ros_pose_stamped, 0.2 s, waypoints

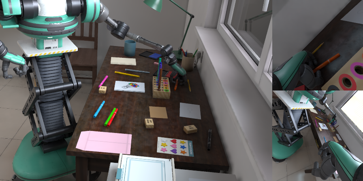R 349 -259 199, 0 -1 -100, -17 99 -1, 14, tips 18 26 107, 17 67 108, 7 43 74, -10 40 66, -22 39 59. L 358 654 -3, -5 -5 -100, -71 -70 7, 11, tips 18 -28 106, 17 -65 108, 6 -43 74, -10 -40 66, -21 -39 59. Base. Camera 1620 -511 780, -74 51 -44, 53 84 8
right_pose: {position: {x: 0.3488, y: -0.2589, z: 0.1987}, orientation: {x: -0.085, y: 0.996, z: -0.004, w: 0.000}}
right_gripper: {position: 0.0144}
right_thumb: {thumb_x: 0.0176, thumb_y: 0.0260, thumb_z: 0.1068}
right_index: {index_x: 0.0172, index_y: 0.0673, index_z: 0.1079}
right_middle: {middle_x: 0.0066, middle_y: 0.0435, middle_z: 0.0743}
right_ring: {ring_x: -0.0101, ring_y: 0.0404, ring_z: 0.0657}
right_little: {little_x: -0.0218, little_y: 0.0388, little_z: 0.0591}
left_pose: {position: {x: 0.3583, y: 0.6544, z: -0.0030}, orientation: {x: 0.921, y: -0.388, z: -0.013, w: 0.030}}
left_gripper: {position: 0.0112}
left_thumb: {thumb_x: 0.0175, thumb_y: -0.0282, thumb_z: 0.1064}
left_index: {index_x: 0.0174, index_y: -0.0654, index_z: 0.1076}
left_middle: {middle_x: 0.0063, middle_y: -0.0435, middle_z: 0.0741}
left_ring: {ring_x: -0.0097, ring_y: -0.0401, ring_z: 0.0659}
left_little: {little_x: -0.0214, little_y: -0.0391, little_z: 0.0592}
base: {forward: 0.0000, left: 0.0000, turn_left: 0.000}

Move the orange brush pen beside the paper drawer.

right_pose: {position: {x: 0.3490, y: -0.2586, z: 0.1988}, orientation: {x: -0.085, y: 0.996, z: -0.004, w: 0.000}}
right_thumb: {thumb_x: 0.0176, thumb_y: 0.0261, thumb_z: 0.1068}
right_index: {index_x: 0.0171, index_y: 0.0668, index_z: 0.1078}
right_middle: {middle_x: 0.0066, middle_y: 0.0435, middle_z: 0.0737}
right_ring: {ring_x: -0.0102, ring_y: 0.0405, ring_z: 0.0654}
right_little: {little_x: -0.0212, little_y: 0.0390, little_z: 0.0589}
left_pose: {position: {x: 0.3574, y: 0.6539, z: -0.0047}, orientation: {x: 0.921, y: -0.388, z: -0.015, w: 0.033}}
left_gripper: {position: 0.0058}
left_thumb: {thumb_x: 0.0175, thumb_y: -0.0318, thumb_z: 0.1064}
left_index: {index_x: 0.0185, index_y: -0.0603, index_z: 0.1075}
left_middle: {middle_x: 0.0063, middle_y: -0.0435, middle_z: 0.0742}
left_ring: {ring_x: -0.0098, ring_y: -0.0401, ring_z: 0.0666}
left_little: {little_x: -0.0213, little_y: -0.0392, little_z: 0.0591}
base: {forward: 0.0001, left: 0.0000, turn_left: 0.000}
